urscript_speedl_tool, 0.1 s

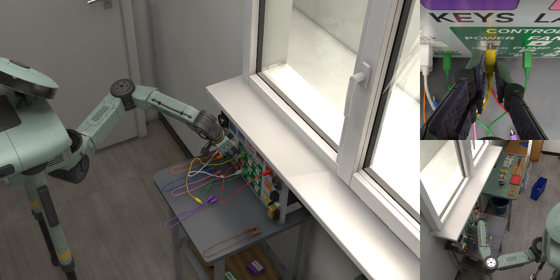R 72 1464 1506, 44 87 24, 47 1 -88, 11. Base. Camera 2361, -1 68 74, 100 1 0

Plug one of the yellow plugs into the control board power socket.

speedl(in_tool([0.001, 0.000, -0.003, 0.01, 0.56, -0.01]), a=5)
rq_move(255)
set_base([0.000, 0.000, 0.00])
